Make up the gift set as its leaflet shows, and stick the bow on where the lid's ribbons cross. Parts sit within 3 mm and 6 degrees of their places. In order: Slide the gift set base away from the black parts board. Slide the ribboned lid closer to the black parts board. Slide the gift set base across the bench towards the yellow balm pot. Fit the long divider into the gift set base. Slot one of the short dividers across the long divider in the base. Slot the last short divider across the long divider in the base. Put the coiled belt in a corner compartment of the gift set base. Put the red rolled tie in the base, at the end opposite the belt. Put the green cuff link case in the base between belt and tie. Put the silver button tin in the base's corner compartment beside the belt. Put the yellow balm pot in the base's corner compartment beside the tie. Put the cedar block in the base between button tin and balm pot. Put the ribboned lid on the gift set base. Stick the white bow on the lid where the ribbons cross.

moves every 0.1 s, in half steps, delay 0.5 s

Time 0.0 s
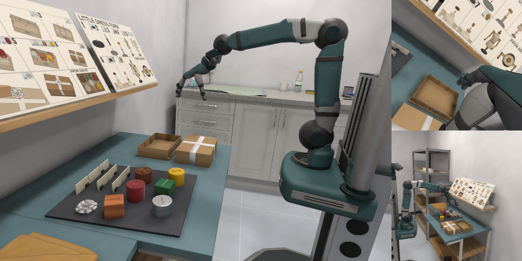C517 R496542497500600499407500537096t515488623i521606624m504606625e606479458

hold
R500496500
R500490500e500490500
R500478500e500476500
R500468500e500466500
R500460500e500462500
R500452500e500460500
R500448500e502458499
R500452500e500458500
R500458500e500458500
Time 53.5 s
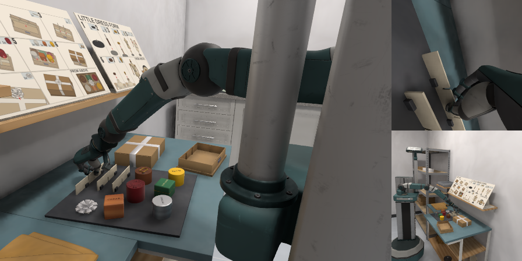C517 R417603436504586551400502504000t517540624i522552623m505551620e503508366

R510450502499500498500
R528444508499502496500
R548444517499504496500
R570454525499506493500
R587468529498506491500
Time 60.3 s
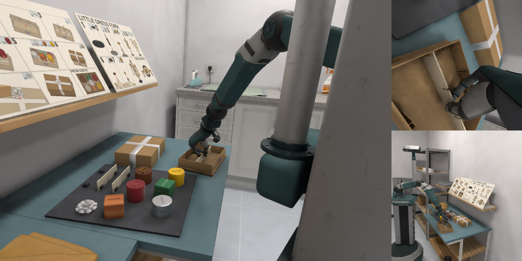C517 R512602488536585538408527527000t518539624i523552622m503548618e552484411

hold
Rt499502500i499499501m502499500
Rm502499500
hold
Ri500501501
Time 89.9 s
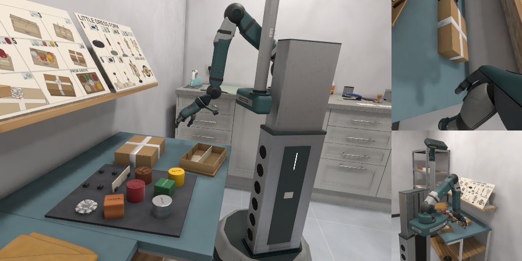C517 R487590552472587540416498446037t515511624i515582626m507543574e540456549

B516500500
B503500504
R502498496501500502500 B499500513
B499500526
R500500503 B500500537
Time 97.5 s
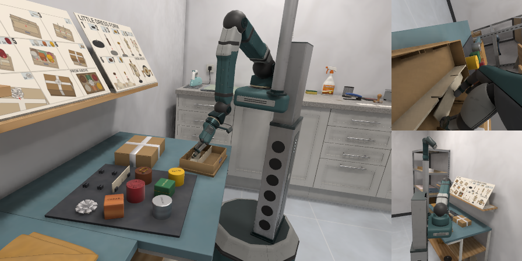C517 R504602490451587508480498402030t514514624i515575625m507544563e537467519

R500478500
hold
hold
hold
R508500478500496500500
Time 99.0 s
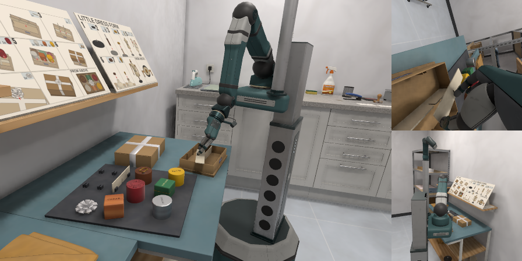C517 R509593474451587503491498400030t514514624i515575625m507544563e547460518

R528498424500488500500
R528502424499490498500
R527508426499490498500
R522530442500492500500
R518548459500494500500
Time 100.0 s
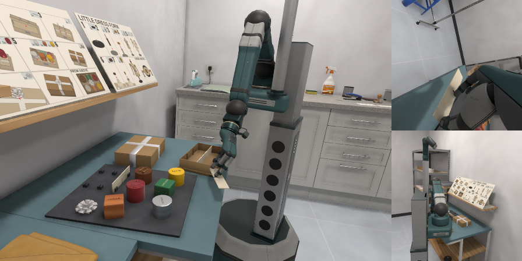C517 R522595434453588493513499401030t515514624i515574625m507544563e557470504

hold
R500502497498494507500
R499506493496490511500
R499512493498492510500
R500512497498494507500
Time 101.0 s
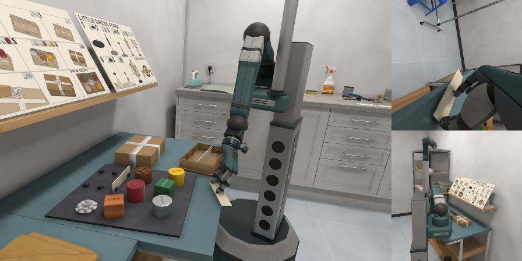C517 R523606430449585489519498402030t515514624i515574625m507544563e556481499

Rt501506500i501495500m500500503
Rt501502500i501501500m500498507
Rt501500500i500505500m500500508
Rt500499500m500500506
Ri499504500m500500506
Ri500502500
hold
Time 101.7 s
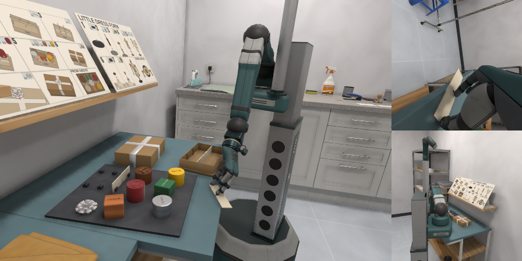C517 R523607430447584487520498402030t515514624i515575625m507545563e556482498

hold
hold
R500486500
R500472503499502498500
R495454509493506498500
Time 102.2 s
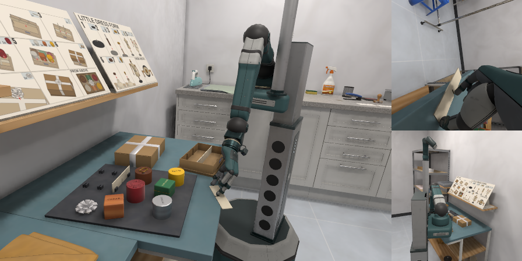C517 R523607430447584487520498402032t515514624i515580625m507543574e556482498

R487446519486512496500
R482450528481518493500
R480462535477522491500
R477474538474522491500
R474484537472522492500
R474488537471522490500
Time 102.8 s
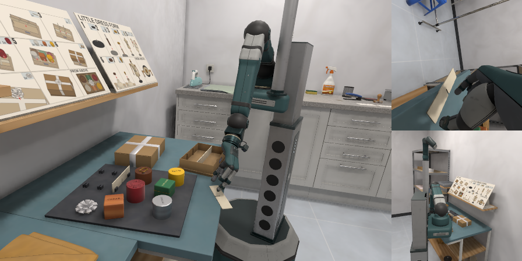C517 R522602431448584487518496402032t515514624i515580625m507543575e557477500

R475488539471520490500
R475488539472520492500
R477488538471518490500
R475488539470518492500
R474490540470518492500
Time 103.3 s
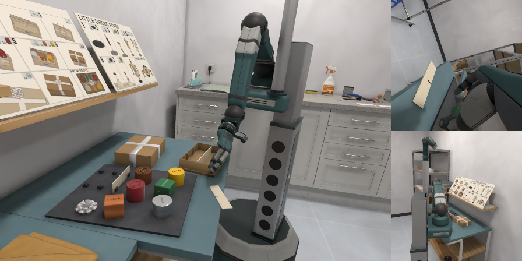C517 R517592439451584478499474404032t515514624i515580625m507543575e554471505

R473490543470518492500
R473486546470518492500
R473486546474516493500
R475488539479512497500
R484494524489508499500
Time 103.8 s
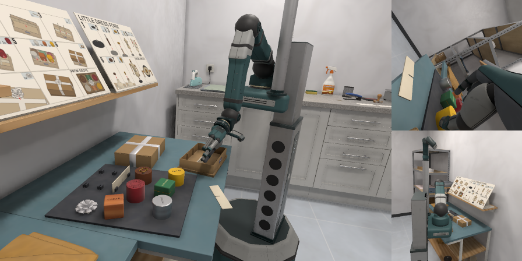C517 R511589448454581464479450416032t515514624i515580625m507543575e548473507

R492498509
hold
hold
B500500499
B500500489
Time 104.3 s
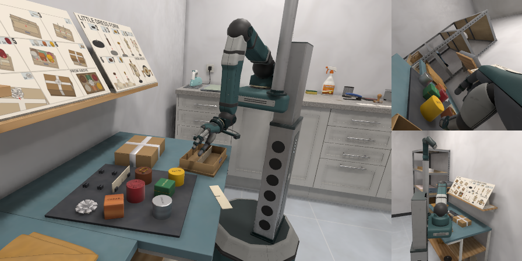C517 R505585459453573451463433435032t515514624i515580625m507543575e541477510

B500500471
R500500503 B500500454
R498500504 B500500447
B500500449
B500500461
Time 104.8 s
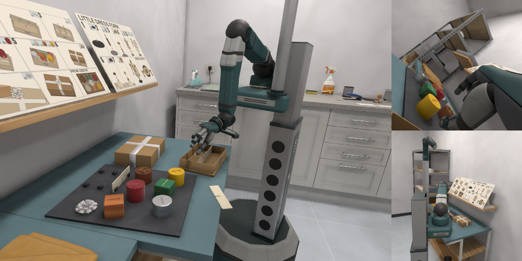C517 R504585460452573451462432437032t515514624i515580625m507543575e540477510

B500500480
R502500499 B498500494
R502500496 B494500497
B488500493
B482500489
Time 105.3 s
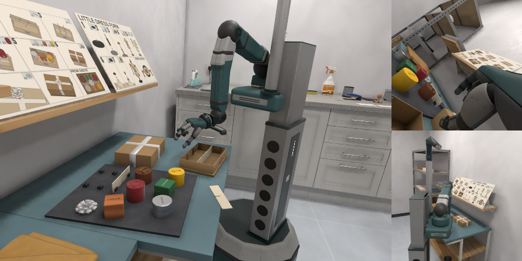C517 R488585478444573460452432444032t515514624i515580625m507543575e532477520

R501498502 B476500485
B471500482
B466501478
R500500500 B461501475
B457501473
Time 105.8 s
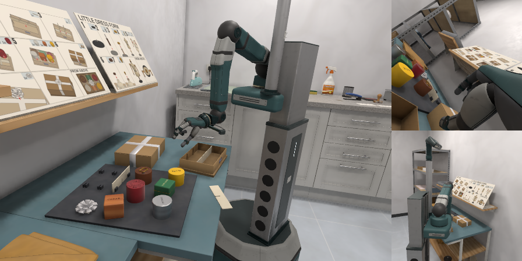C517 R487585479443573462450433445032t515514624i515580625m507543575e532477522

R500500500 B452501471
B448502467
B444502464
B440502463
B437502461
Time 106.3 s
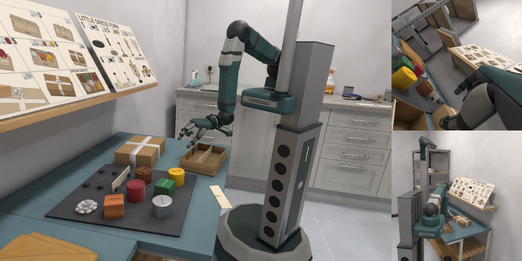C517 R494585476440573466446432449032t515514624i515580625m507543575e541477516

B434503458
B431503456
B429503457
B427503456
B426503454
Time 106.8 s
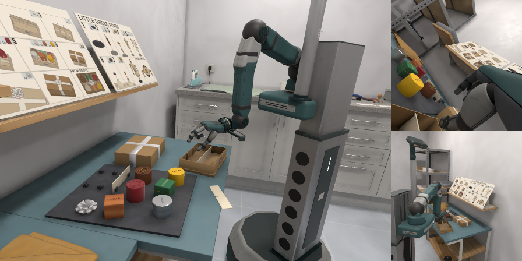C517 R504585470436573474440432457032t515514624i515580625m507543575e556477503

B425503453
B424504452
B424504452
B425503454
B426503455
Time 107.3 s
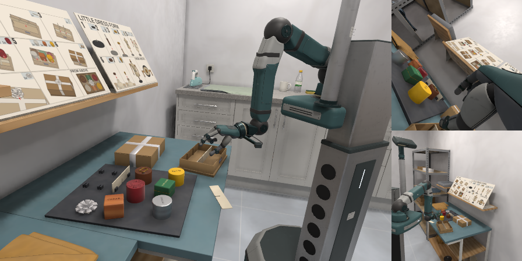C517 R515585461433573484435432466032t515514624i515580625m507543575e572477485

B426503454
B428503455
B430503456
B432503457
B435503460
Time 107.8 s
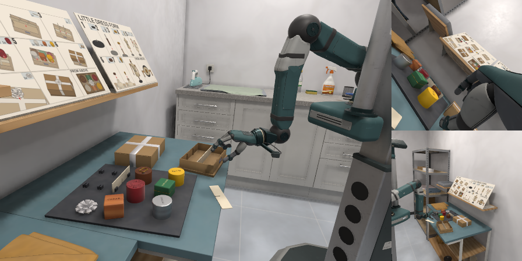C517 R526585447431573497429432479032t515514624i515580625m507543575e586477462

B438503462
B441503464
B445502467
B450502470
B454502472
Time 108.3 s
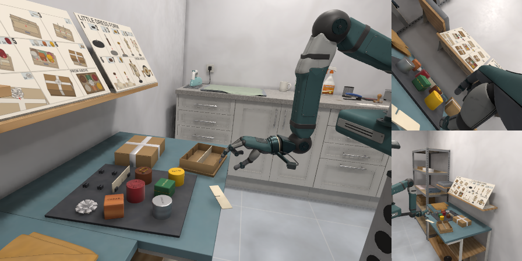C517 R534585434432573509427432491032t515514624i515580625m507543575e595477438

B458502475
B463501479
B468501482
R500500500 B473501484
B479501488
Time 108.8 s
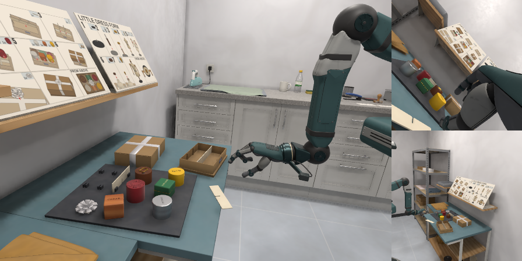C517 R539585423434573518426432501032t515514624i515580625m507543575e600477418

B485501492
B490501494
hold
hold
hold
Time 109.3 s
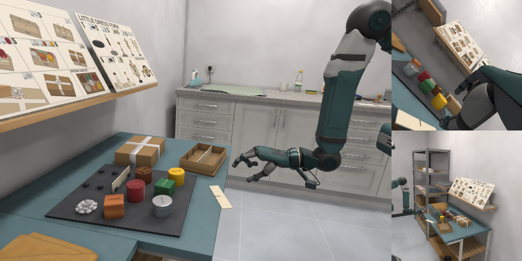C517 R540585416435573523427432507032t515514624i515580625m507543575e601477406

hold
hold
hold
hold
hold
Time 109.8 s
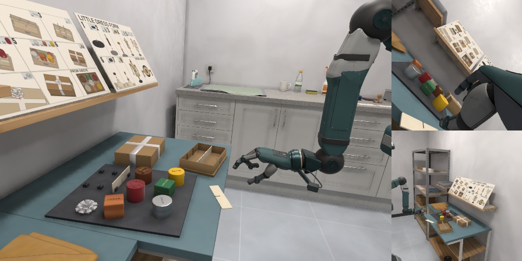C517 R540585414435573523427432507032t515514624i515580625m507543575e601477402

hold
Rt500512500i504491500m499497501 B500500500
Rt500513500i504493501m499502506
Rt500513500i504493501m499502506
Rt500508500i503493500m500502506
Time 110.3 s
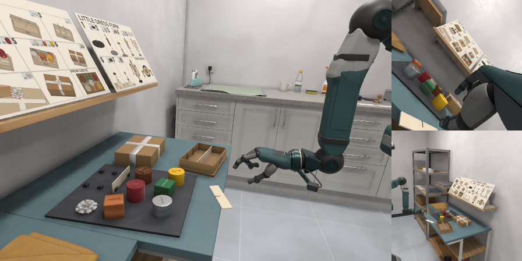C517 R541585414436573523427433508032t515514624i515580625m507543575e601477402

Ri502492499m500503506
Ri501492499m500503506
Rm499503506
Rm499504506
Rm500503506
Rm500502505
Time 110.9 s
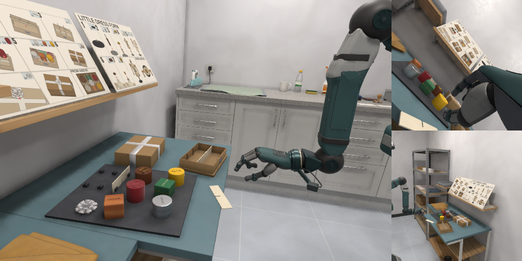C517 R541585414436573523427433508015t515528625i520571626m506544581e601477402

Rm500501504
Rm500500503
R500504500m500500503
R501522502502500509500m500500503
R501544502504500517500m500500503
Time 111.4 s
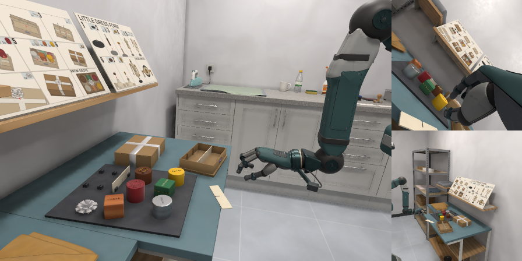C517 R541585414436573523427433508011t515530625i521563625m505549590e601477402

R501558502505500525500m500500503
R504562502507500530500m500501503
R504564502507500533500m500501503
R504564502507500533500m500501503
R503562500506500526500m500500503
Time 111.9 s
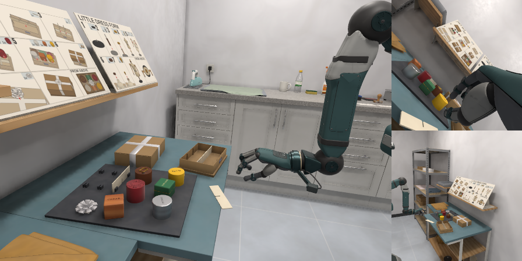C517 R541587414434571524428431507011t515530625i521563625m505550596e600480403

R500558500504500517500m500500503
R487540500502500509500m500500503
R477520501m500501503
R482506500m500501503
R493502498500500500500m500501503
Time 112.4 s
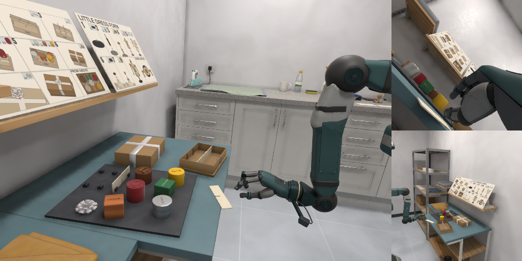C517 R540602415418550528449414503012t515530625i521563625m505551601e595511404

R499498498500500500500m500501503
Rm500501503
Rm500501503
R497500500m500501503
R493500501m500501503
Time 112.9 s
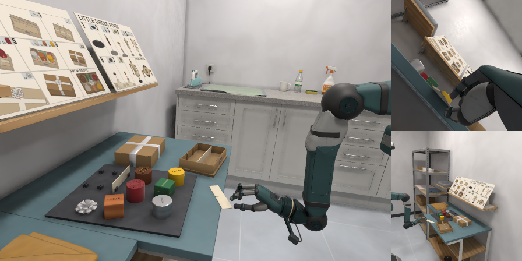C517 R537611415414542528456410501012t515530625i521563625m505551606e596525404

R490500501m500502503
R489498499m500502503
R489498499500500500500m499502503
R490500501m499502503
R490500501500500500500m500502503
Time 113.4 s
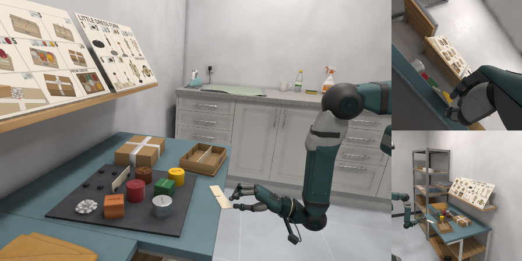C517 R537611415414542528456410501013t515530625i521563625m505553611e595525404

R490500501m500502503
R489500499m500502503
R490500498m500502503
R490498501500500500500m500502503
R490498501m500502503
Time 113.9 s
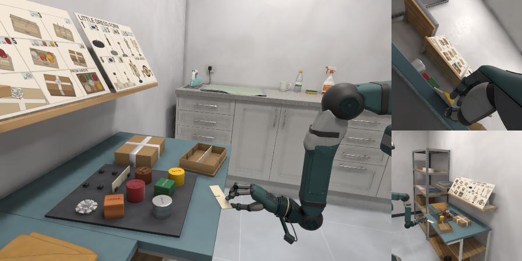C517 R534611415414542528456410501014t515530625i521563625m504556616e595525403

Rm500502503
Rm500503503
hold
hold
Rt501512498i500490497m500491496
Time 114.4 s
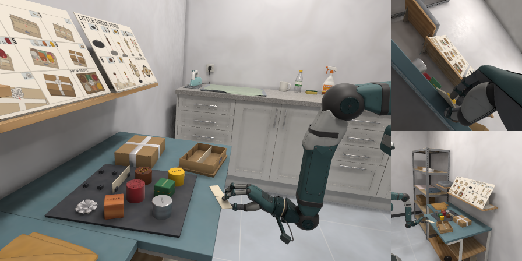C517 R531611415414542527456410501016t515530625i521563625m504559621e595525403

hold
R500500500500500500500t501512498i500491497m500491496
Rt501510498i499492498m500492497
Rt501512497i499492497m500493497
Rt500514496i499491497m501493497
Rt501517494i500490495m501492496
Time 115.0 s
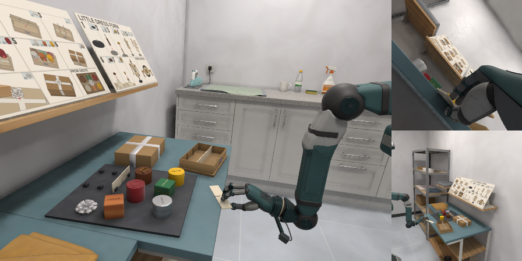C517 R530611415414542527456410501008t516535624i521558624m504558623e595525403

Rt501516494
Rm500491495
Rm500491494
hold
hold
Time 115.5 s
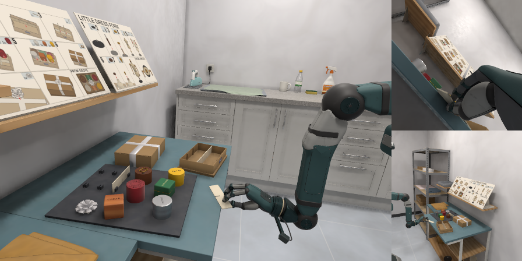C517 R530610415413542527456410501000t516540624i521554623m504553621e595525403

R500478500500500497500
R500456500502500493500
R497448503507502481500
R495452507512502471500
R493458511514502467500
R493466514513502466500
R493470516513502466500
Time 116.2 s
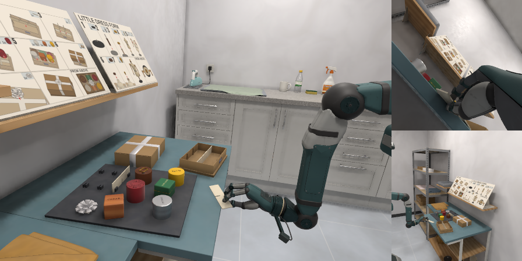C517 R530609415414543527456410500000t516540624i522553623m504552620e595523403

R491474518513500466500
R490478519513500466500
R491482521512498464500
R491484521512498464500
R491484521512496464500
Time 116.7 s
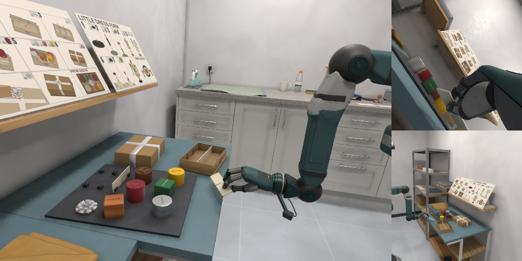C517 R529599417425557533438422494000t516541624i522553623m504552620e595499403

R491486523512494464500
R491486523510494465500
R491486523510494465500
R491486523510492465500
R489486525509490464500
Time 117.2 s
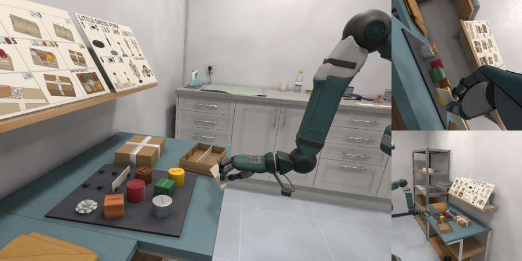C517 R527593423448575542415449484000t516541624i522553623m504552620e600481404

R488486526507490465500
R489486527506490466500
R489484530505490465500
R489482533504490468500
R490484532503490472500
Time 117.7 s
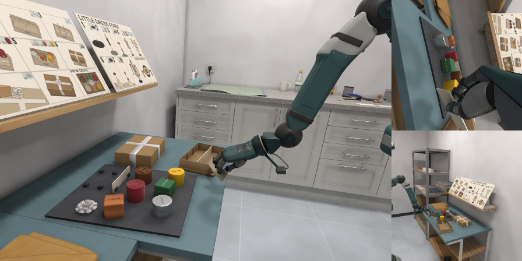C517 R526590429471583548405481475000t516541624i522553623m504552620e605471404

R494490521502494483500
hold
hold
hold
B502500502
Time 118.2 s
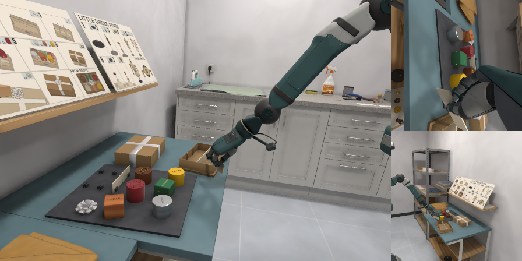C517 R523587437492586551407512465000t516541624i522553623m504552620e607469406

B507500506
B514500512
B522500519
B530501525
R500498500 B538501531
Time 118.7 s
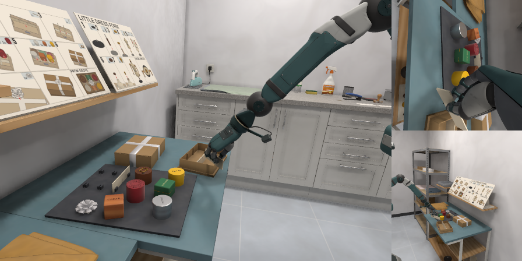C517 R523585440498586551409519463000t516541624i522553623m504552620e607469407

R499500498 B544501536
R500500500 B550502541
B555502547
B560503551
R500500500 B565503555
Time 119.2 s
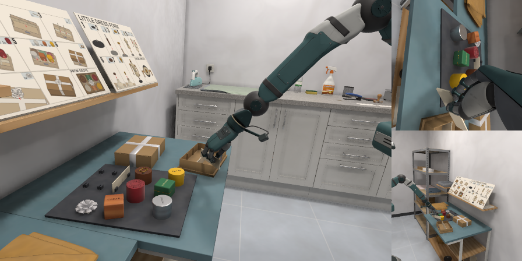C517 R519585440494586551412519457000t516541624i522553623m504552620e606469412

B568504557
B570504559
B572504561
B573504561
B573504561
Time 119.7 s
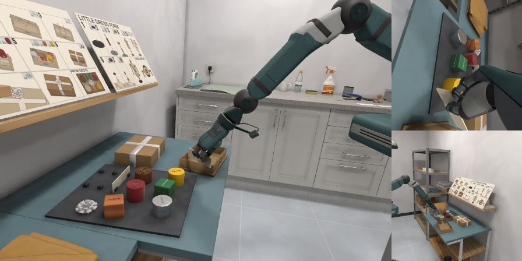C517 R510585441485586549420519443000t516541624i522553623m504552620e600469428

B572504561
B570504559
B567504557
B564504554
B560503550
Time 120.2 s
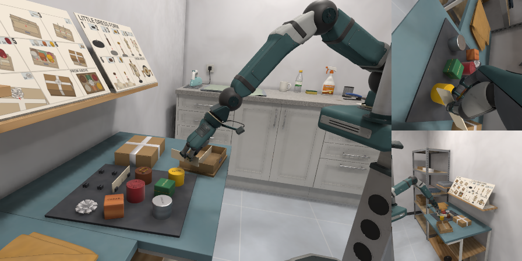C517 R498585440475586545435519426000t516541624i522553623m504552620e589469447

B555503545
B549502541
B544502536
B537502530
B530501525
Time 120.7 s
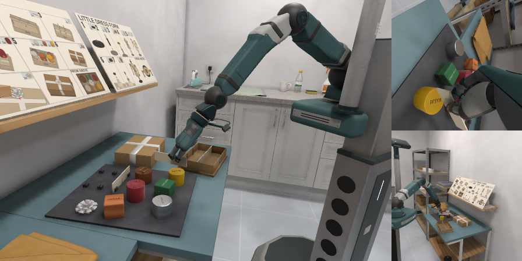C517 R488585436466586538453519414000t516541624i522553623m504552620e575469463

R500500500 B522501517
R500500503 B514501512
hold
hold
R502498499
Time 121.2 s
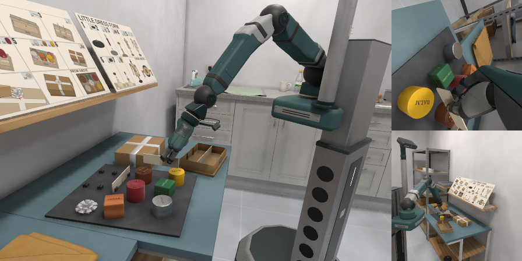C517 R481585433461586533465519408000t516541624i522553623m504552620e563469472

hold
hold
hold
hold
hold
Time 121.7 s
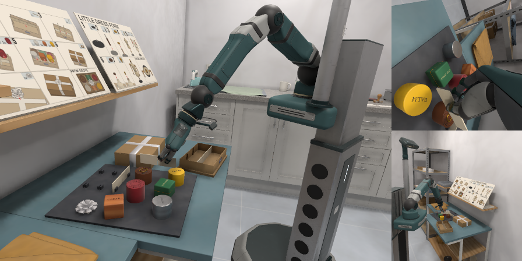C517 R479585433460586532467519408000t516541624i522553623m504552620e559469475

hold
R516500516
R531500534501500502500
R545498551501500504500
R557500562501500504500
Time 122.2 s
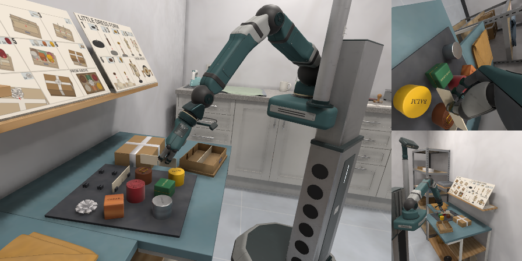C517 R479585433460586532468519407000t516541624i522553623m504552620e559469475

R565500571501500504500
R567500574502502506500
R566500575502502506500
R564502574502500506500
R564504574502502506500
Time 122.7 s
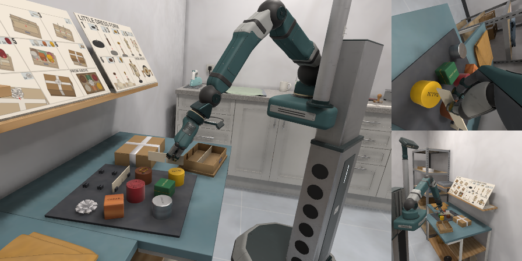C517 R487585441458585532467519407000t516541624i522553623m504552620e561464477

R564506574504504505500
R562510571503504503500
R555516566503504503500
R541522549503504503500
R524524532501504502500
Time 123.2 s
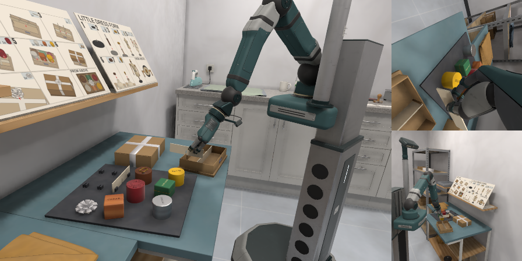C517 R504585459453582534465518408000t516541624i522553623m504552620e566454484

R510516515
R502506506
hold
hold
R499504498
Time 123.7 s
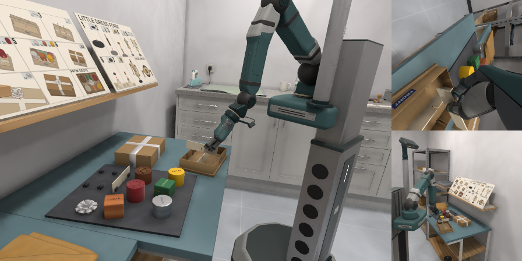C517 R518589475452580536462518409000t516541624i522553623m504552620e566452488

R499510498498500501500
R499514498
R500514500
R502510499
R502506499
R504504499
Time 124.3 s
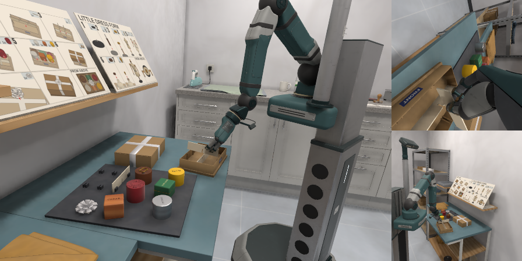C517 R519591476452580537461518410000t516541624i522553623m504552620e564454489

R504502499
R504502499500500497500
R502502499502500496500
R497504500502500493500
R497504500502500493500
